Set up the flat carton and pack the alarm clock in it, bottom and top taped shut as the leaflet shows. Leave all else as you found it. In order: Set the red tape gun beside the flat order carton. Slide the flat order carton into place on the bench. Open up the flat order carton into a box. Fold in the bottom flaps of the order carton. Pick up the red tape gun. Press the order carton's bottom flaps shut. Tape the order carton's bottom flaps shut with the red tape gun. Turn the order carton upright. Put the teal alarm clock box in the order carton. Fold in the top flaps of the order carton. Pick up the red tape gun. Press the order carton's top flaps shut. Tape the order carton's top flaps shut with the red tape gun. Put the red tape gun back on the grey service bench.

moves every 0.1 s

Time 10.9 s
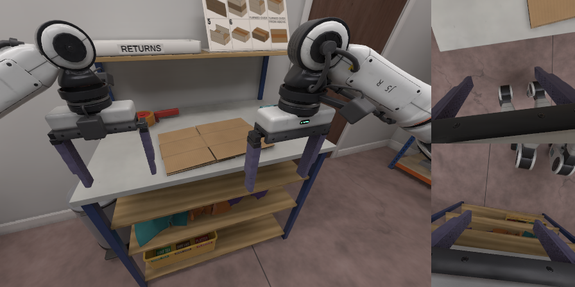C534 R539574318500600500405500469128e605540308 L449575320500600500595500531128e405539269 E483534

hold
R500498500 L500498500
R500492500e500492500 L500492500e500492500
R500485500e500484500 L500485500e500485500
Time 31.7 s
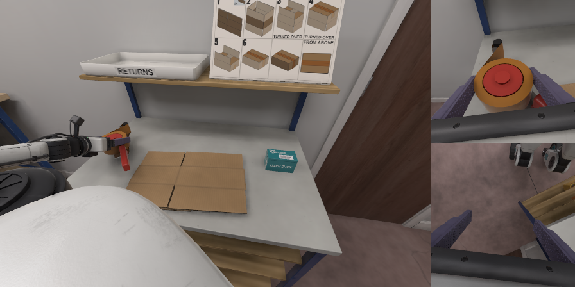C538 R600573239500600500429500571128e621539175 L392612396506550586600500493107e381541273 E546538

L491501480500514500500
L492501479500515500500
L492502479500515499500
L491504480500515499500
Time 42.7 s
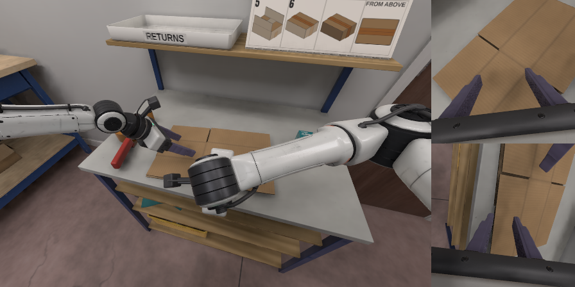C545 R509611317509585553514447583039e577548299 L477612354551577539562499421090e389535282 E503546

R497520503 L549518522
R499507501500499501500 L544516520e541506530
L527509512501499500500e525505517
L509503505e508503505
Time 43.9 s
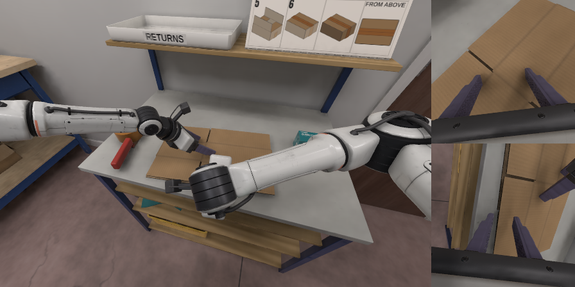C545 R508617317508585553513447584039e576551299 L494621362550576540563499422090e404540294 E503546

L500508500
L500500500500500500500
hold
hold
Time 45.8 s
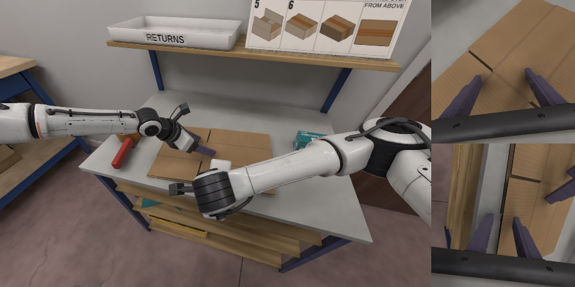C545 R509622319508585553513447584039e576554299 L495621363552575541563499422089e404542295 E503546

R503501512
R503501513
R502501512
R502501509
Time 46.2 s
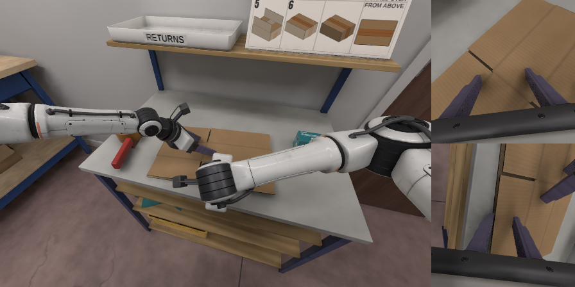C545 R510622324508585553513447584040e578553299 L495621363552575541563499422089e404541295 E503546

R501501507
R500499505
R500496505
R500493504
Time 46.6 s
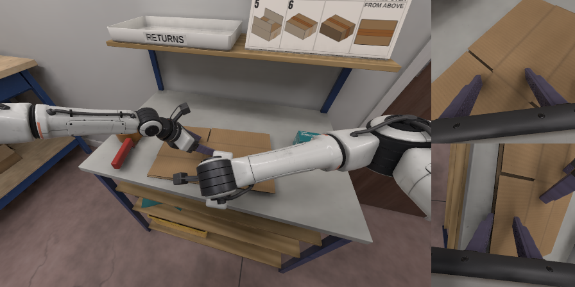C545 R510622325508585552513447584040e578552299 L495621363552575541563499422089e404542295 E503546

R500489505
R500486506
R500483507
R501480508
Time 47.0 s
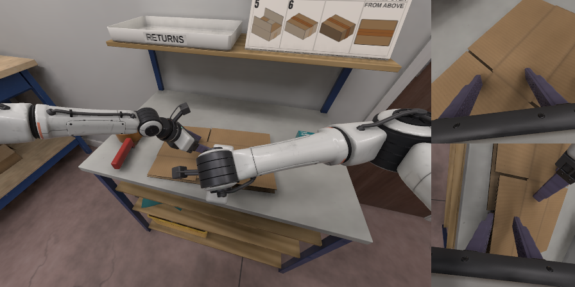C545 R510616325508585552513448584040e579549299 L495621363552575541563499422089e404542295 E503546

R501480510
R501480513
R502482515
R502484516
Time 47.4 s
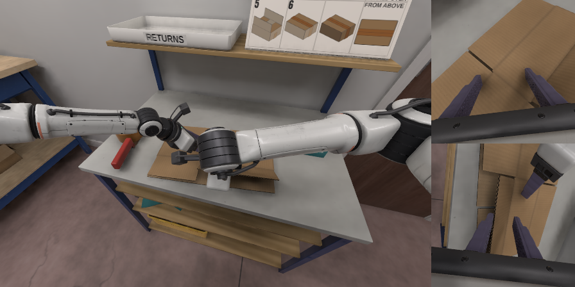C545 R511608329508585552513448584040e580545299 L495621363552575541563499423089e404542295 E503546

R502487516
R502490515
R502496514502499503500
R504502512502496508500
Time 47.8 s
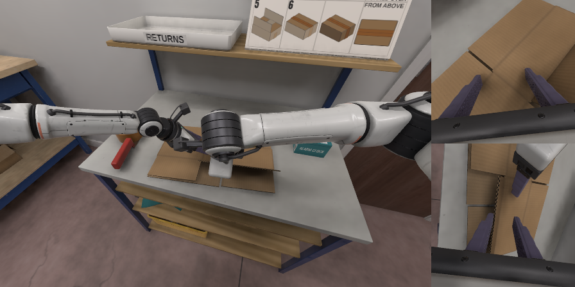C545 R511604334506585552513447584040e582543299 L495621363552575541563499423089e405542295 E503546

R507508510502493511500
R510510510503492513500
R510511508503492513500
R511511507503492513500
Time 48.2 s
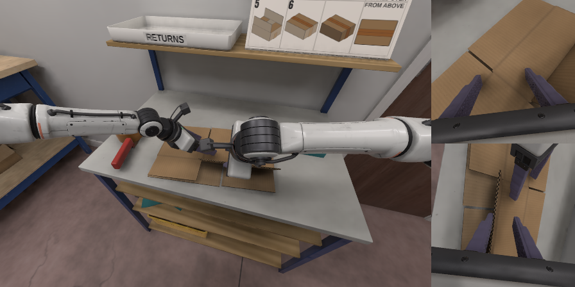C545 R514608336485583554513448584040e599548292 L495621363552575541564499423089e405542295 E503546

R508510504503493510460
R504508499502497505500
R501507495
R500506494
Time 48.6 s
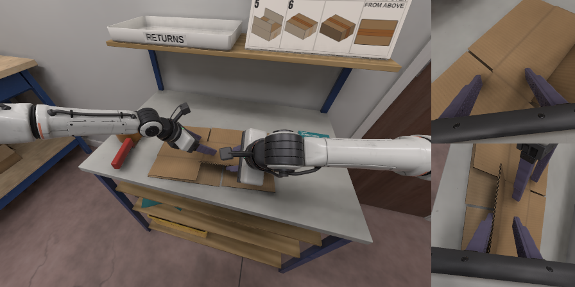C545 R516611335474579555513447584035e608552287 L495621363552575542564499423089e405542295 E503546

R500505496
hold
hold
hold
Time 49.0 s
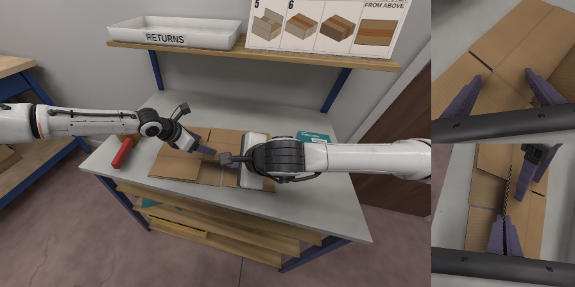C545 R516611334474579556513445583003e608552287 L495621363552575542564499423089e405542295 E503546

R514503506498499500500 L510513502498499503500
R528503512498497500500 L523509506498498503500
R536504515498497501500 L531508510498498502500
R536504515498498501500 L531508511499498502500e531503513
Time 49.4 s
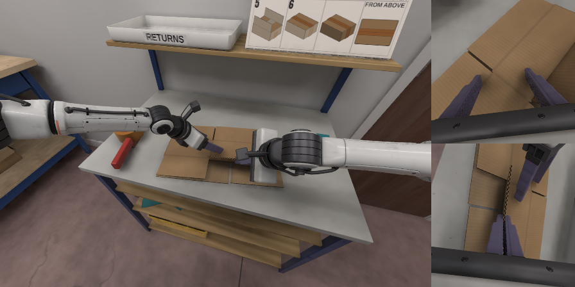C545 R525611338471579554509446583003e616550280 L503621366550576542566499425089e412542298 E503546

R534504515498498500500 L529508511499497501500e532501512
R532504515499498500500 L527508510499497501500e530504510
R521504510 L518508506
hold
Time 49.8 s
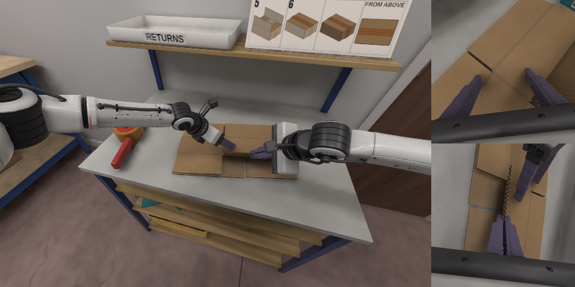C545 R536611343468578553505445584003e624548273 L513621370547576544569499428089e423542302 E503546

R502503501498502499500
hold
hold
R502504502498501499500 L497492497500499501497
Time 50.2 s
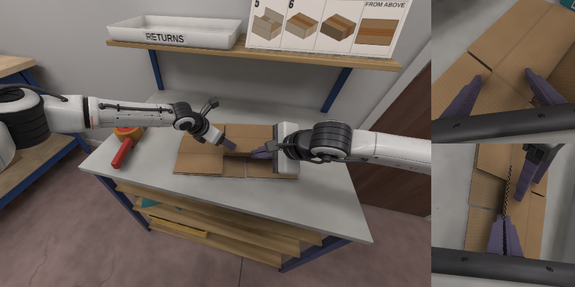C545 R537611343468578553505445584003e624548272 L513621370547576544569499428090e423543302 E503546

L493479493500497500465
R502504501 L489479484503493499500
L485493472504488498460
L484500467505486497460
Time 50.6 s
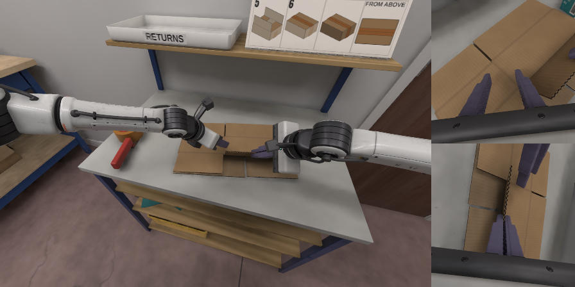C545 R537611343468578553505445584003e624548272 L508615360542573553578500437040e415539299 E503546

L484501466505485496460
L490502468505485496469e491521494
L499504472505485497500
L515506478505486497500
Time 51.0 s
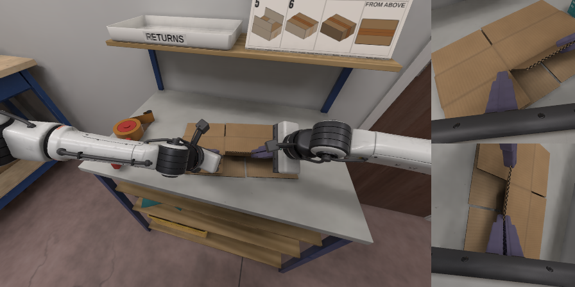C545 R537611343468578553505445584002e624548272 L505616347532567567590500456000e410549297 E503546

L528509483505487498500
L532512491504490499500
L528514500503493499500e540519506
L517516506502496499500e525513502
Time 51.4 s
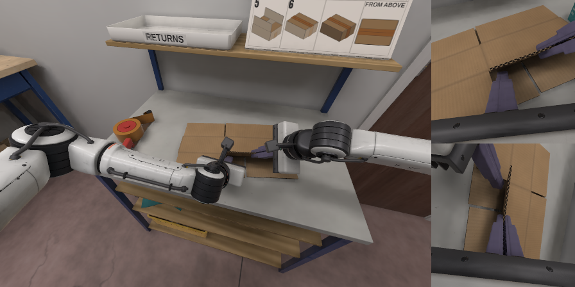C545 R537611343468578553505445584002e624548272 L517620344525562574595500469000e428560301 E503546

R501502500 L507515508e511508500
R500489500 L502509506500500500500
R497472500e498482505
R492461501
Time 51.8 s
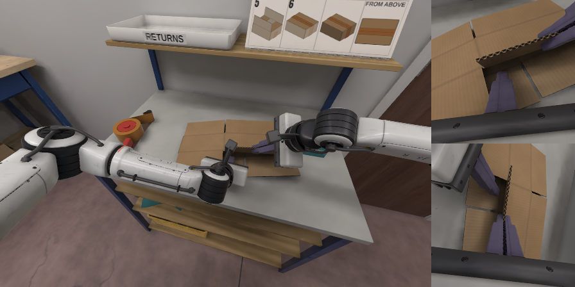C546 R536603343468579552506447584002e624545273 L519623347524561576595500470000e431562301 E503546

R488461502
R484463502
R481465502
R477467502502500500500
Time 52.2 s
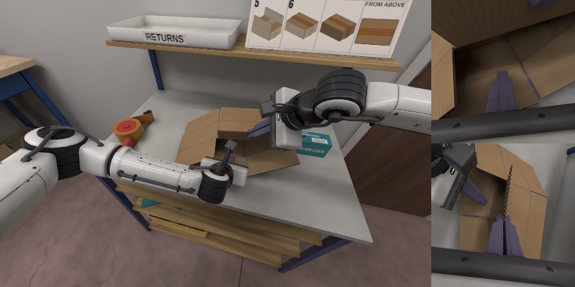C545 R529588343469579552506447584002e620537277 L519623347524561576595500470000e431562301 E503546

R473469502503499499500
R469472502503499499500
R467476501504499500500e475485518
R465479501505499500500e474484517
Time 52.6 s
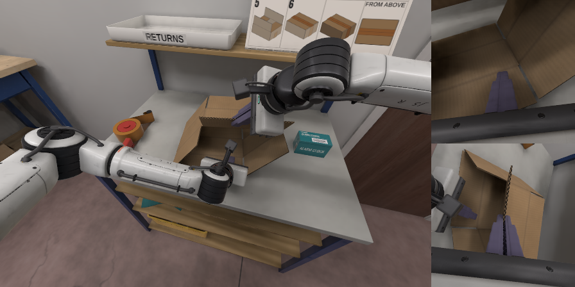C546 R516576344469576558506441581002e610531285 L519623347524561576595500470000e431562301 E503546

R464482501504499500500
R462487501503499500500
R461491501503499500500
R460495502503499500500
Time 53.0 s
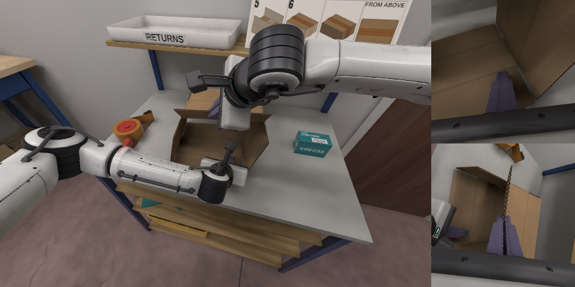C545 R499570344470572563506436576002e596527292 L519623347524561576595500470000e431562301 E503546

R462498502 L498503498
R475503501 L490497488498500497500
R491506500 L481489476496500494500
R499507500 L473487471495499490500
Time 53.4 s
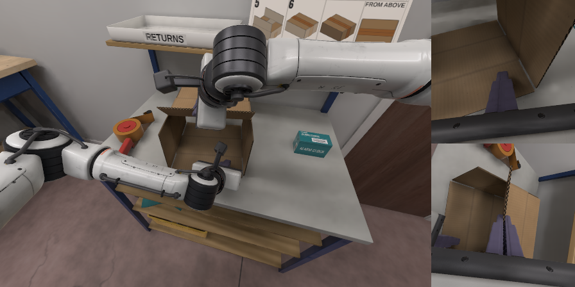C545 R491569345470570564506434575002e586525296 L514620340528562574595493470000e424562299 E503546

L466493471495499486500e447500480
L461498474494499485500e440499472
L459498479494500486500e438496464
L457499485494502487500e437488456
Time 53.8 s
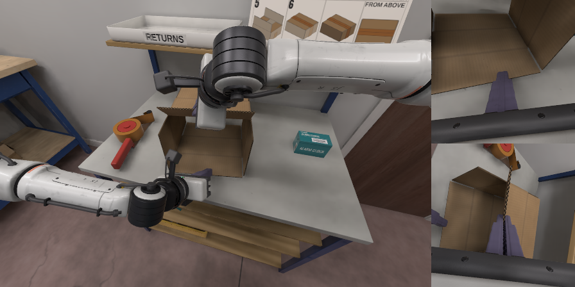C545 R491569345470570564506434575003e586526296 L497619329540560569591470472000e400561287 E503546

L455499491493503489500
L454499494493504489500
L453499496494504489500
L452500497494504491500
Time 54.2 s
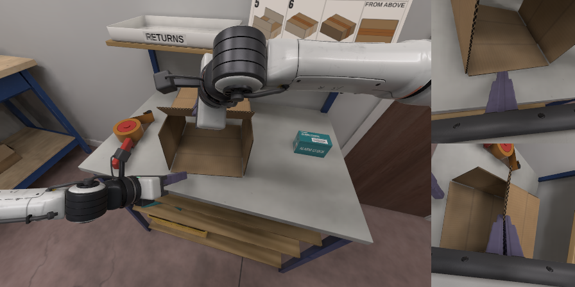C545 R491569345470570564506434575003e586525296 L476618326553559560584454471000e377552263 E503546

L453499500495503492500
L457499505497502495500
L462500509
L475500519
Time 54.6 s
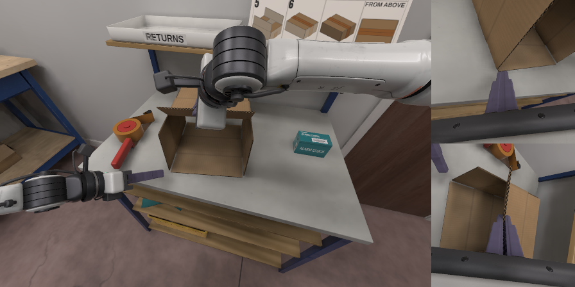C545 R491569345470570565506434575003e586526296 L458618328558558557580447471000e369544247 E503546

L492500529500500500500e505490521
R501507500497499500500 L509501528e510497529
L521501518e510507525
L528501509
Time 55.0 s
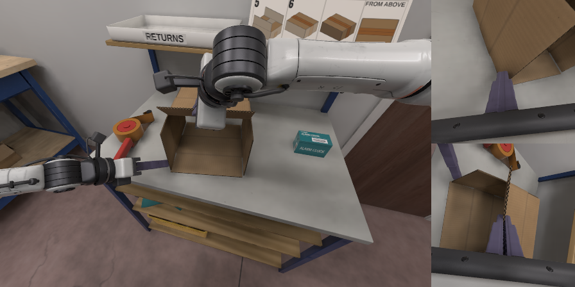C545 R491569345470570565506434575003e586525296 L463618338559558557580447471000e372542256 E503546

L532500507
L533500510
L532500514
L529500519
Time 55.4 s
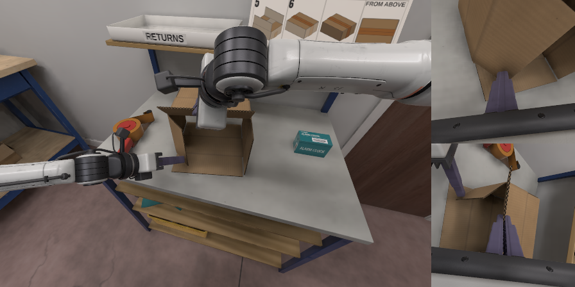C545 R491569345470570565505433574003e586526296 L476618343558558557581448472000e378548266 E503546

L525500523
L520499527
L514499531
L508500532e518491522
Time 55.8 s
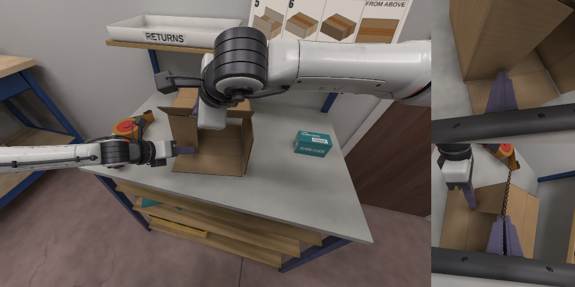C545 R491569345470570565505433574003e586526296 L483618355558558557580448471000e386549277 E503546

L502500531e516486519
L499499522
L499499509
hold
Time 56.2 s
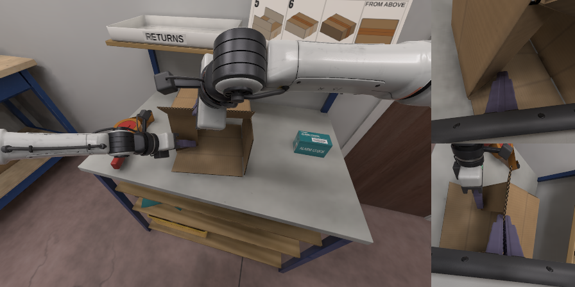C545 R491569345470570565506433574003e586526296 L483618361559558557580447471000e390544283 E503546

hold
L500500499
L501500487
L499500473
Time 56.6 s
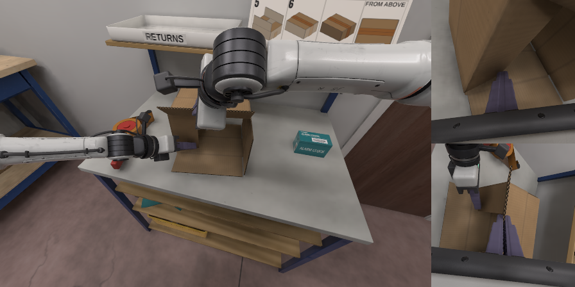C546 R491569345470570565506433574003e586526296 L484618357559558557580447471000e389546281 E503546

L491500467
L484500466
L483499465
L484498463
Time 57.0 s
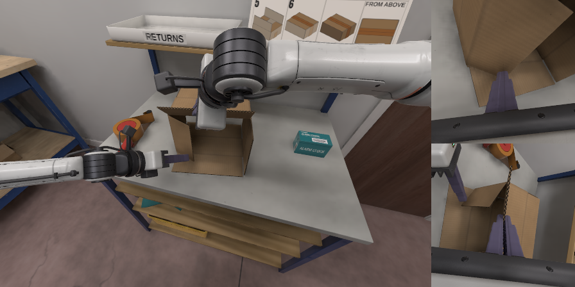C545 R491569345470570565506433574003e586526296 L478617344558558557580448471000e380550269 E503546

L487497463
L489497465
L494498478
L498499493
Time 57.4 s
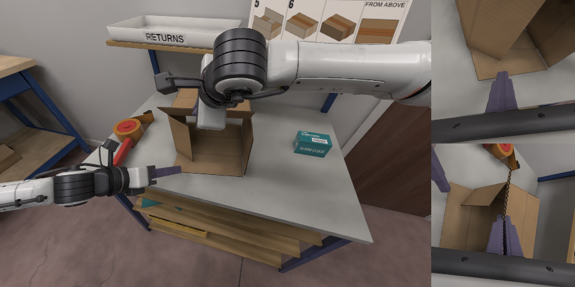C545 R491569345470570565506433574003e586526296 L474616330558558557580448471000e373549257 E503546

hold
hold
hold
hold
R501505496499499500540 L489498513491493496514
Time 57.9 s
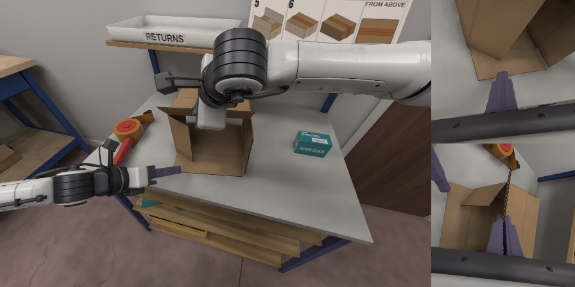C545 R491569345470570565506433574003e586526296 L474616330558558557580448471000e373549257 E503546

R501503494502499500540 L478495526483487493522e501478508
R502500494501499500540 L477493528481486491500e502474510
R503497495499500500540e503499499 L480493524482487491533e504475510
R504492491498500500540e504493497 L482493521484489491500e503481509
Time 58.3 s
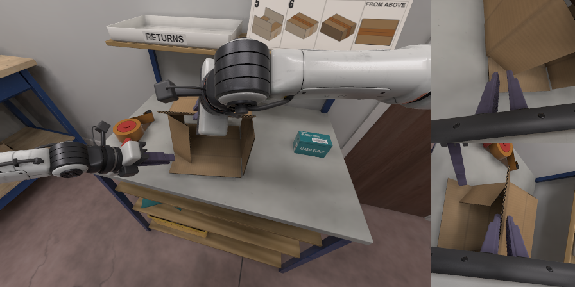C546 R491569343470568567505431572023e587526296 L465614340556565552575434502027e374540261 E503546

R506486486499499500540 L484493520485490490500e503492505
R508482483499500500537 L486494519485491490510e501503503
R510477478 L487494520484491488500
R513473473 L487492524483490485510
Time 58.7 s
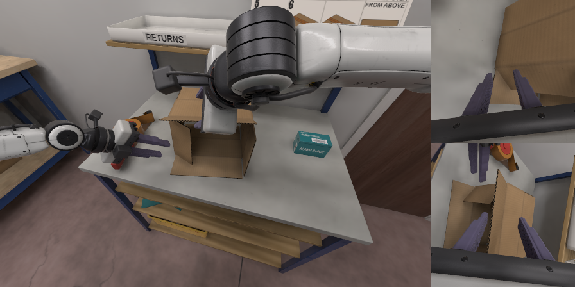C546 R494563337470568566505432573063e590520293 L459611348558567546564427524043e375539263 E503546

R525481479 L490490527482490483500
R540497490 L494490527482491482503
R549508499500499500500 L499490527484491480500
R551513502500498502494 L503489525485491479500
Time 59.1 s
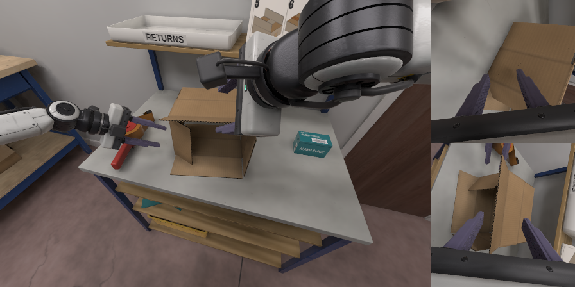C546 R510558330469568566505431573080e606521286 L455606361571560537535424555056e379545269 E503546

R549515503500496504500 L507491520486492478500e512524513
R547517505501494506488 L511492515487492478500e510530507
R542521510501493507500 L509496508491494484500
R537526514501492508495e536524448 L503498503497497493500
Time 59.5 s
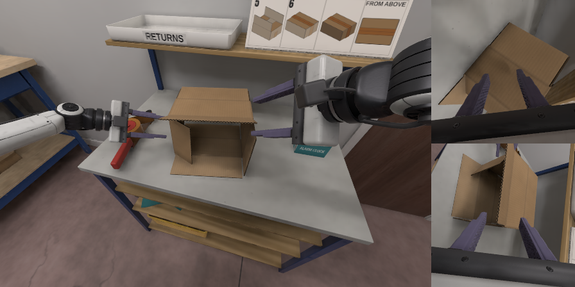C546 R530565332458564564505431572068e629534266 L458603368583543535506430571056e384554274 E503546

R529531520501491509500
R520535525501491509496
R513538529502492508500
R508538531502493507497
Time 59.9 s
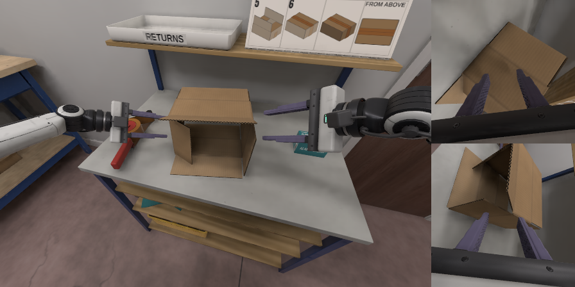C546 R539578341443558559504431572059e636542254 L458603368583542536505430571056e384555273 E503546

R506537532502493507500
R505537533502494507500
R503537533501493507500e486535516
R500535530501491508500e479546518
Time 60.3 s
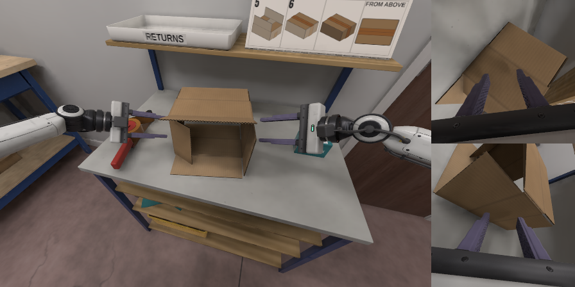C546 R542596357430549552505430571056e631554260 L458603368583542536505430571056e384555273 E503546

R498524521502493507500
R498509509
R499500501
hold
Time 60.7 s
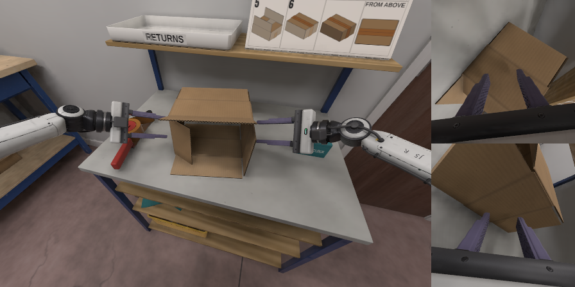C546 R541603363424543548505429571056e626563264 L458603368583542536505430571056e384555273 E503546

R500500500500500500500
R493500501 L505500499
R482500502500499500500 L512500497500499500500e500506499
R479499502 L514501497e500508497
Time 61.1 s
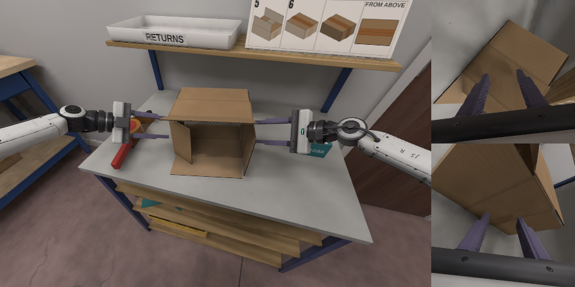C546 R538603363424543548504429571056e625564265 L461603367583542537504430571056e384556273 E503546

R486500501 L510500498e501506500
R492500500 L508499500e501504499
R494501500 L508500500
R493500499 L507500499
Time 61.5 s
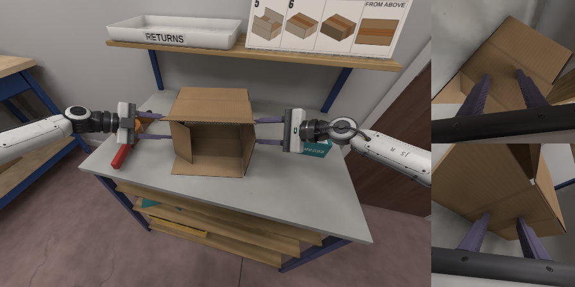C546 R534603363424543548504429570056e624563267 L464603367583542537504430571056e384557273 E503546

hold
R494494496496498501500 L506493497496502498500
R495484491489498503500 L507483494489504497500e505497507
R495477488484497505500 L507477491484505496500e507495510
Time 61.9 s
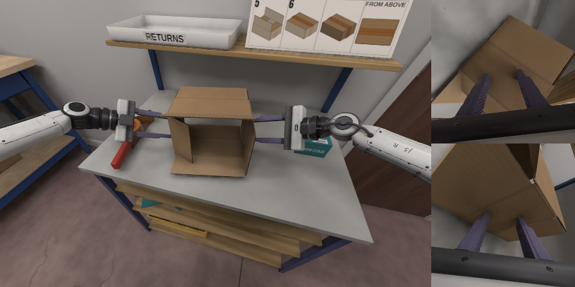C546 R534600362423546545505435575056e624560268 L464600366584544532505435576056e385556274 E503546

R494476487483497505500 L507475491482504495500
R494478487483498505500 L507476491482504495500
R494479487483498505500 L507477491482504495500
R494480487483498506500 L507479491482504495500
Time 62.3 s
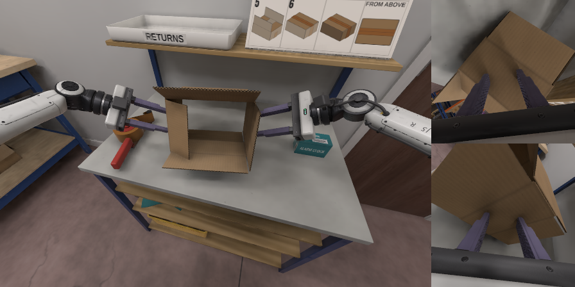C546 R534591358420550533507453588056e624554270 L464592363587546517507454589056e388552279 E503546

R494481487483499506500 L507480491482503495500
R494484487483499506500 L507483491482503495500e514503512
R494486487483499507500 L507485490482503495500e514506510
R494488487483499507500 L507489491482502495500e514507510
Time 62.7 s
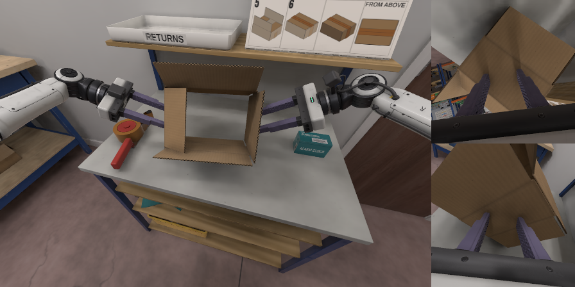C546 R534584352415550518510481598056e623552272 L465584358590543499510482598056e394552285 E503546

R494490487483500507500 L507490491483501495500e512507509
R494493487483500507500 L507493491482501495500e513507508
R494495487483500507500 L507495491482501496500e513507508
R494499487484501507500 L507498491482500496500e511510506
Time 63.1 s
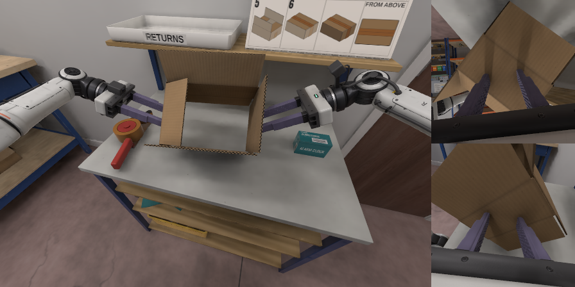C546 R534581347411546507512507599056e623551273 L465581355593535487511508599056e399555289 E503546

R494501487484501507500 L507501490482500496500
R494503487483501507500 L507504490482500496500
R494505487483502507500 L507506491482499496500
R493508487483502507500 L507508491482499497500e507515499
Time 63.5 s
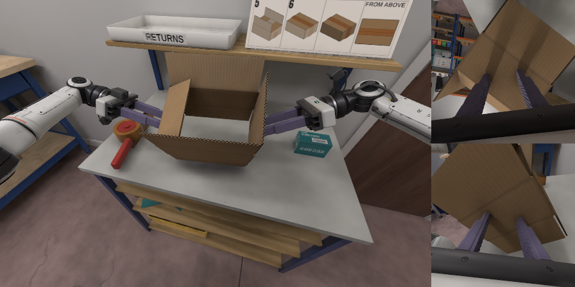C546 R534582343408540500513530595056e623554272 L466582351594527479512530594056e403559290 E503546

R494509487483502507500 L507509491482499497500
R494511487483502507500 L507512491482498497500
R494512487483503507500 L507514490482498498500
R494513487483503507500 L506514490482498499500e501518492
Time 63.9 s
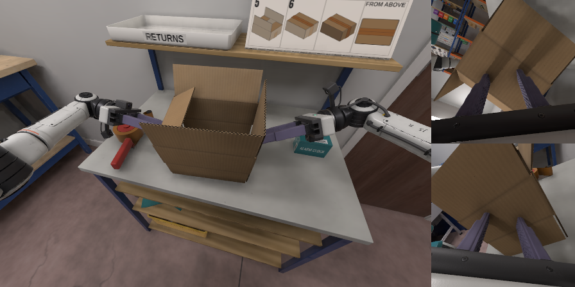C546 R534587337404529495513556582056e623558270 L466588347596515475512557581056e405565289 E503546

R494515487483503506500 L507515491482497499500
R494513490488502504500 L507512493487498499500
R493507494495500502500 L506506497494499500500
hold
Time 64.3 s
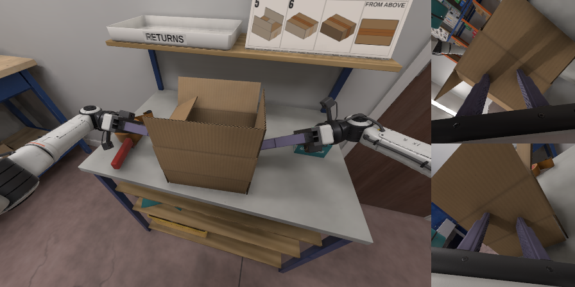C545 R534591334402521495512570571056e624562268 L467591344597508476512571570056e405570287 E503546

hold
R501504496 L499503500
R508504495e503496498 L491503502
R519501496 L481501504
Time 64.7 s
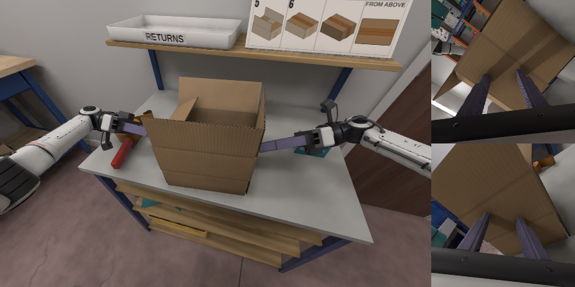C546 R534592333403522494511570570056e624561268 L466592344597508475512571569056e406570288 E503546

R526496498500500500492 L475497504502501501507
R522485512504502502500 L482484499509506502500
R514472529509504504480 L493469494516512504514
R507463536512506505500 L501461491520516506500
